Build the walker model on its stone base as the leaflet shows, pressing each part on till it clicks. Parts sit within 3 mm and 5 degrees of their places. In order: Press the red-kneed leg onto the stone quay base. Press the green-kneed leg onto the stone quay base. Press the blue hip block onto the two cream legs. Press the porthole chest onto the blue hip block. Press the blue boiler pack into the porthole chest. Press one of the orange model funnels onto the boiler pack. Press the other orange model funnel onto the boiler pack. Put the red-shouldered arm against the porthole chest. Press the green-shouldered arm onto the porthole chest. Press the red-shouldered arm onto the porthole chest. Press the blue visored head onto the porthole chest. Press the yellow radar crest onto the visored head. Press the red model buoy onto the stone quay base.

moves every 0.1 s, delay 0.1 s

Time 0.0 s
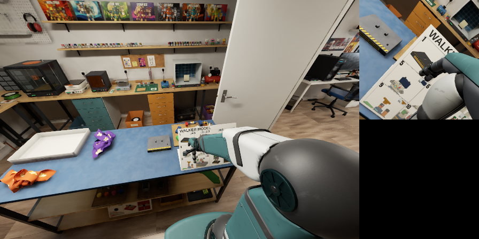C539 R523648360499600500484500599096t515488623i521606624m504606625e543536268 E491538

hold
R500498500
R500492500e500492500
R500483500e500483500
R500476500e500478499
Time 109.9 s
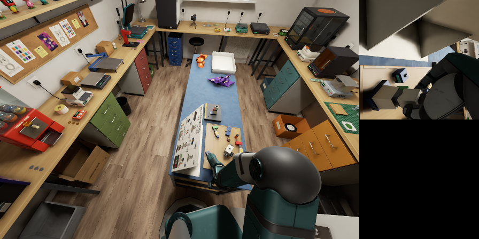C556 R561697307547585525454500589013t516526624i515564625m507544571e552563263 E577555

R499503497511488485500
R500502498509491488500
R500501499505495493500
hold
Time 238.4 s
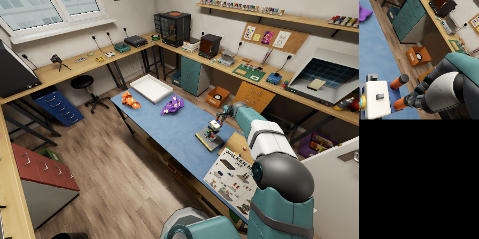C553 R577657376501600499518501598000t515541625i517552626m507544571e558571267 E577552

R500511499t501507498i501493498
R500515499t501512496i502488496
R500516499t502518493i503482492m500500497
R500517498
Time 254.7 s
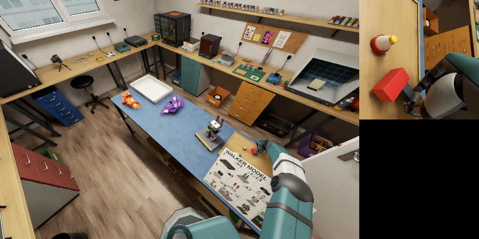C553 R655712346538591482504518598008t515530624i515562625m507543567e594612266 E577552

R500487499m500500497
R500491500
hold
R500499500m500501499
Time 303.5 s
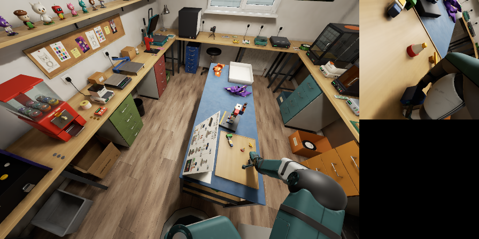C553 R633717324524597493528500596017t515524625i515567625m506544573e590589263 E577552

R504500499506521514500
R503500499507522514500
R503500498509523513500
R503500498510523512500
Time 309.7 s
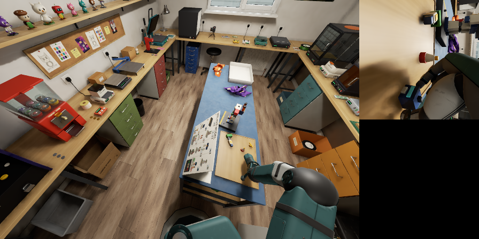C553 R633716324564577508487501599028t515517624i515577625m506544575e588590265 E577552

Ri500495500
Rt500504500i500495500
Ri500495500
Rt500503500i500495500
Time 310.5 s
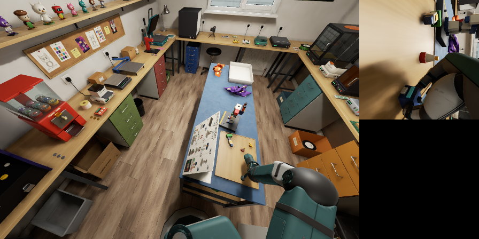C553 R632716324564577508487501599015t515525624i515566626m506544575e588590265 E577552

Ri500499499
Rm500500498
Rt501501500
hold
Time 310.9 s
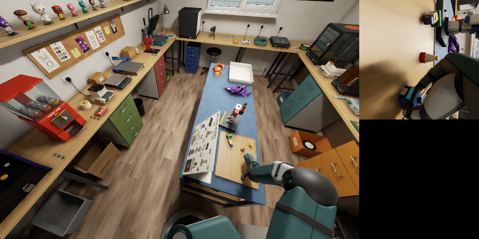C553 R632716324564577508487501599015t515524624i515565625m506544574e588590265 E577552

hold
R501499500500504506500
R502499501499508511500
R503498501499512516500
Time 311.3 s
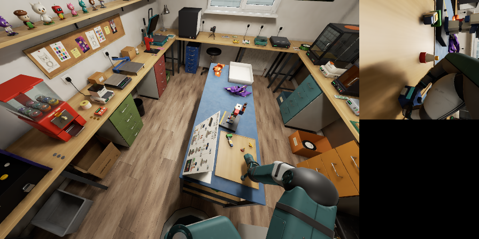C553 R632716324562578506489501599015t515524625i515565625m506544573e588590264 E577552

R503498501500515518500
R504498501501518519500
R504499501502520519500
R504499500503521518500
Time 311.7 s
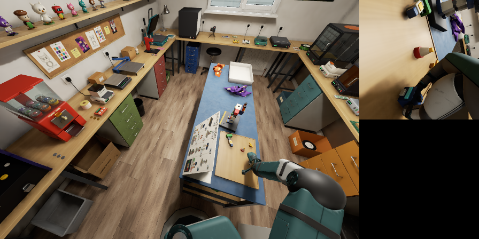C553 R633716324541591495510501600015t516524625i515565625m506544573e589588263 E577552

R504499500505521517500
R503499499506522515500
R503499498507522515500t500501499
R503500498508522514500
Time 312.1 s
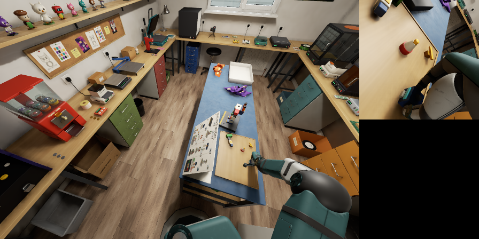C553 R634716324515599493540501592015t516524625i515565625m506544573e591588262 E577552

R503500498509522513500
R503500497510522512500
R503500496510522511500
R502500496510520510500
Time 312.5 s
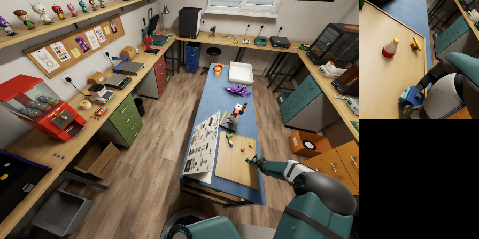C553 R634716323495600504567500574015t516524624i515565625m506544573e592588261 E577552

R501501497510518508500
R501501497509515506500
R500501497508511505500
R500500498505506503500
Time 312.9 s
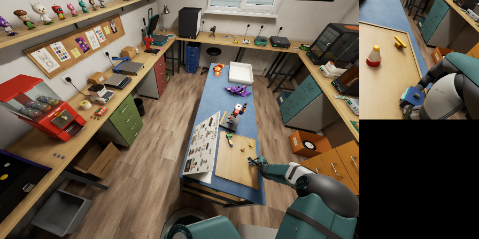C553 R634716323486597521584501555015t516524624i515565625m506544573e593588260 E577552

hold
R501500500500500500500t499501500
hold
R500500500500500500500
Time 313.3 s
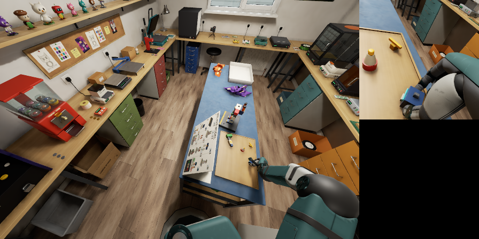C553 R634716322485595526587501550015t515524624i515565625m506544573e594588260 E577552

R500500499502502501500t500501500
R500500499503505502500
R500500499504506502500
R500500499504505502500
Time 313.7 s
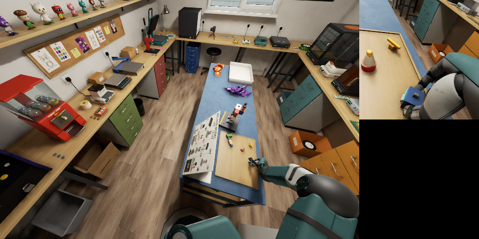C553 R634716322484595528588501547016t515524624i515565625m506544573e594588260 E577552

hold
R500500499501501500500
hold
hold
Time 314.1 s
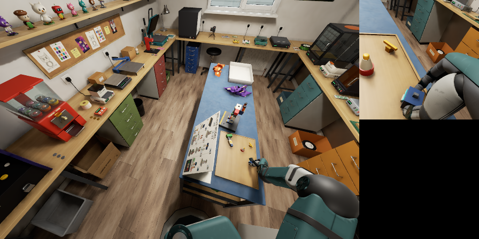C553 R634716322484593532590501543016t515524624i515565625m506544573e594589260 E577552

hold
Ri500499500
Rt500499500i500501500
Rt500496500i500504500
Rt500494500i500506500
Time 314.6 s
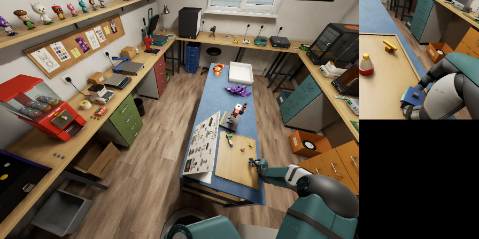C553 R634716322484593533590501543016t515524624i515566625m506544573e594589260 E577552

Rt500494500i500509500m500500501
hold
hold
Ri500502500m500500501
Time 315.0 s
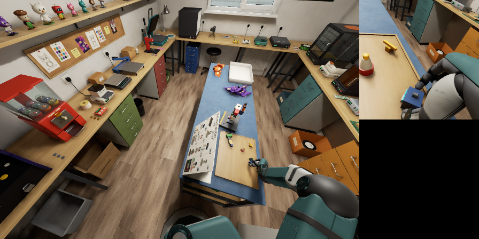C553 R634716322484593533590501543026t515518624i515574625m506544573e594589260 E577552

hold
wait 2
R500489502
R499478506499498499500
R495473516496491495500
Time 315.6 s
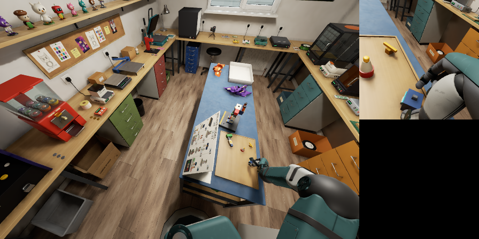C553 R634713323484593532590501543028t515517624i515576625m506544574e594588259 E577552

R491475527494484492500
R488478535492479489500t501502500i500499500m500500499
R486482537491477488500t501503500i500497500m499500500
R484485538491476488500t501501500i500499500m500500499
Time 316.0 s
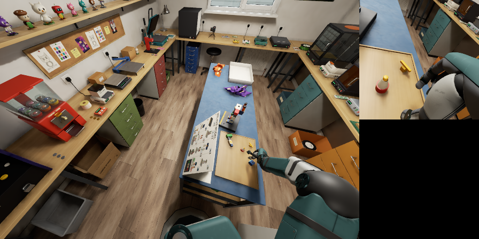C553 R631704333489597520577495564027t515518624i515575625m506544574e589582260 E577552

R482488539492476488500t500501500
R480490539493476487500i500499500
R478492539493476487500i500499500
R477493538493477487500
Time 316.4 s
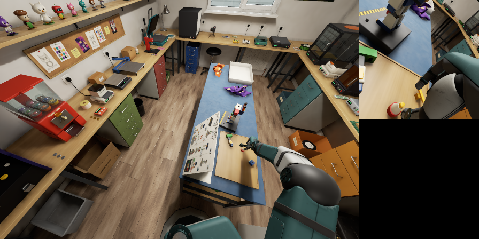C553 R624699349503600507549493587025t515519624i516574625m506544573e583584265 E577552

R476494538494477487500t500499500i500501500m500500501
R475496537494477487500t500501500i500499500m500500501
R475497536494477487500m500500499
R476499533495478487500t500501500i500499500
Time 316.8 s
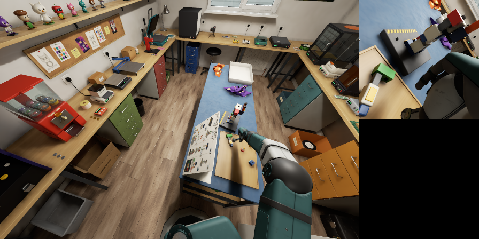C553 R615697364521598501516496599025t515519624i516574625m506544574e577590271 E577552

R477502529496481489500
R481507524498486492500m500500501
R486511518499491495500m500500501
R492509511m499500500
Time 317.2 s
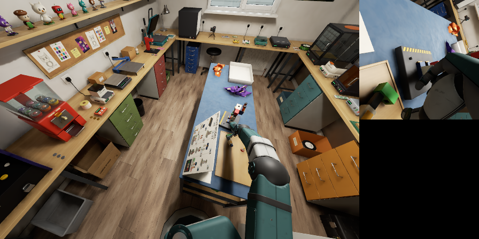C553 R607698376534594503491501600024t515520624i516573625m506544573e572598275 E577552

R497503504500499499500m500500499
hold
hold
R502510500
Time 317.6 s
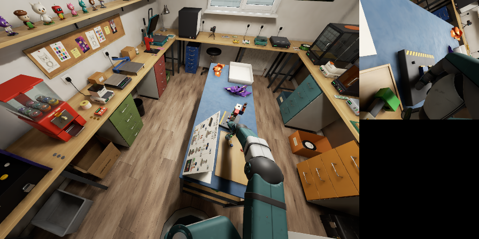C553 R606700378535594503488501599024t515520624i516573625m506544572e571602277 E577552

R504521500
R506528500
R506527500
R505523500501501500500
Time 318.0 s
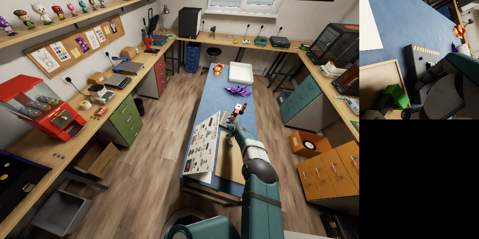C553 R608708378535594503489501599024t515520624i516573625m506544572e571609277 E577552

R503517500
R502509500
R501503500500500500500
hold
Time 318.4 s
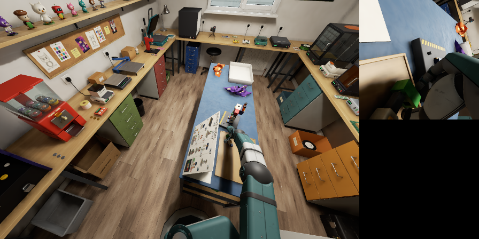C553 R609714378535594503490501599024t515520624i516573625m506544572e572617277 E577552

hold
Rt500504500i500496500m500500502
hold
Rt500504500
Rt500504500i500496500
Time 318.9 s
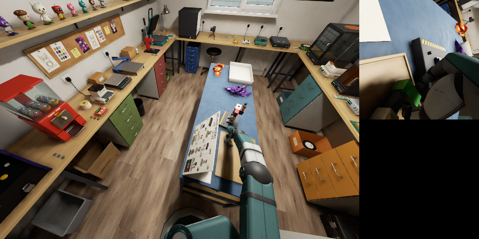C553 R609714378535594503490501599019t515523624i516570625m506543574e572617277 E577552

hold
Rt499503500i499496500
Rt499503500i499496500
Rt500503500i500496500
